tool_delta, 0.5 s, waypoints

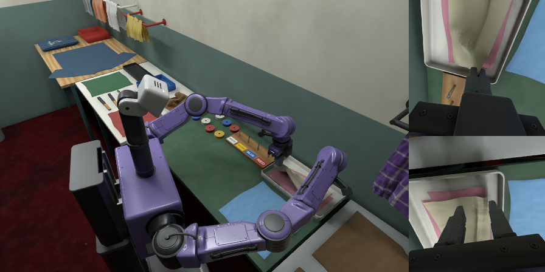R 411 831 623, 0 100 0, -75 0 -66, 41. L 295 794 783, 10 99 9, -77 14 -62, 2. Base. Camera 887, -2 63 78, 100 3 0

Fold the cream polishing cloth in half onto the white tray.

R490505524500500507500 L500500500500500500498
